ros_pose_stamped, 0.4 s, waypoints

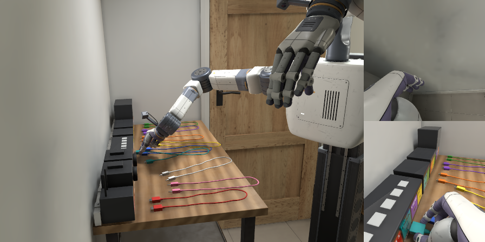R 452 -621 42, 47 -33 -82, -55 -83 2, 8, tips 16 31 124, 15 61 126, 7 45 63, -10 43 56, -22 42 51. L 601 170 433, 0 0 -100, -100 0 0, 96, tips 15 12 123, 21 -106 124, 4 -106 125, -13 -107 122, -28 -104 102. Base. Camera 1104 463 551, -61 -74 -29, -77 64 -2
right_pose: {position: {x: 0.4519, y: -0.6211, z: 0.0421}, orientation: {x: 0.914, y: -0.273, z: 0.284, w: 0.095}}
right_gripper: {position: 0.0076}
right_thumb: {thumb_x: 0.0157, thumb_y: 0.0308, thumb_z: 0.1245}
right_index: {index_x: 0.0153, index_y: 0.0614, index_z: 0.1258}
right_middle: {middle_x: 0.0068, middle_y: 0.0453, middle_z: 0.0626}
right_ring: {ring_x: -0.0104, ring_y: 0.0433, ring_z: 0.0556}
right_little: {little_x: -0.0221, little_y: 0.0420, little_z: 0.0511}
left_pose: {position: {x: 0.6013, y: 0.1702, z: 0.4327}, orientation: {x: 0.707, y: -0.707, z: 0.000, w: 0.000}}
left_gripper: {position: 0.0960}
left_thumb: {thumb_x: 0.0151, thumb_y: 0.0120, thumb_z: 0.1231}
left_index: {index_x: 0.0211, index_y: -0.1057, index_z: 0.1242}
left_middle: {middle_x: 0.0040, middle_y: -0.1062, middle_z: 0.1253}
left_ring: {ring_x: -0.0125, ring_y: -0.1069, ring_z: 0.1215}
left_little: {little_x: -0.0281, little_y: -0.1044, little_z: 0.1022}
base: {forward: 0.0000, left: 0.0000, turn_left: 0.000}

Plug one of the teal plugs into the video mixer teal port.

right_pose: {position: {x: 0.4551, y: -0.6225, z: 0.0415}, orientation: {x: 0.914, y: -0.273, z: 0.284, w: 0.096}}
right_gripper: {position: 0.0000}
right_thumb: {thumb_x: 0.0168, thumb_y: 0.0450, thumb_z: 0.1204}
right_index: {index_x: 0.0173, index_y: 0.0467, index_z: 0.1209}
right_middle: {middle_x: 0.0067, middle_y: 0.0445, middle_z: 0.0633}
right_ring: {ring_x: -0.0101, ring_y: 0.0428, ring_z: 0.0557}
right_little: {little_x: -0.0215, little_y: 0.0415, little_z: 0.0510}
left_pose: {position: {x: 0.6016, y: 0.1703, z: 0.4326}, orientation: {x: 0.707, y: -0.707, z: 0.000, w: 0.000}}
